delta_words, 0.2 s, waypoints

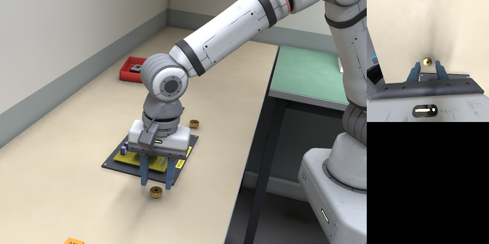R -6 498 660, 1 100 0, -99 1 14, 39. Base. Camera 540, 5 48 88, 100 -9 0

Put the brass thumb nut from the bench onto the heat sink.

R down 6 near 1 B500500500
